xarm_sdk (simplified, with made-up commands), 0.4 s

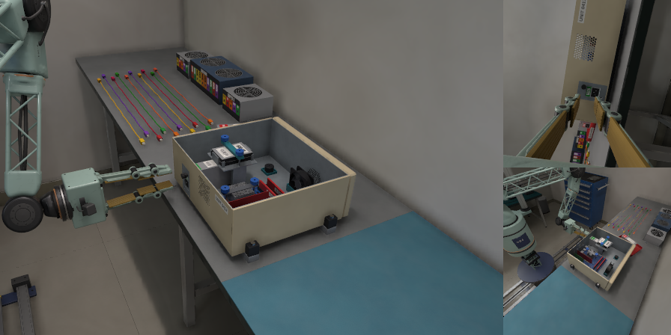R 573 392 877, 100 -1 0, 0 -4 -100, 37. Base. Camera 282 -554 1512, 44 73 -52, 87 -49 5
arm.set_servo_cartesian([573.4, 392.2, 876.5, -89.8, -2.2, -90.3])
arm.set_gripper_position(179)
base.move(0.0, 0.0, 0.0)

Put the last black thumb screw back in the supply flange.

arm.set_servo_cartesian([568.1, 409.8, 868.1, -89.8, -38.6, -90.1])
arm.set_gripper_position(201)
base.move(0.0, 0.1, 0.0)
